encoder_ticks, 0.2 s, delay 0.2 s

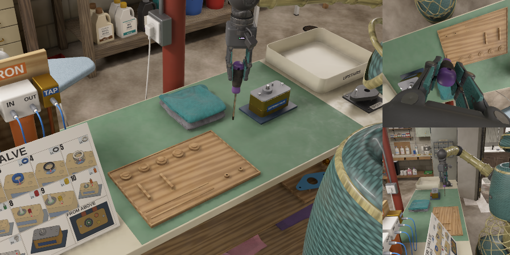R joints 126 40 78 109 122 92 -75, 625 -94 313, -3 2 -100, 62 79 -1, 31. Torso joints 520. Base. Camera -243 816 1043, 61 -52 -60, -63 -77 3
3484,2500,2932,3293,3431,3093,1198,31,520,0,0,2048

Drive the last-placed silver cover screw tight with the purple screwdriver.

3454,2590,2933,3238,3356,3162,827,22,520,0,0,2048
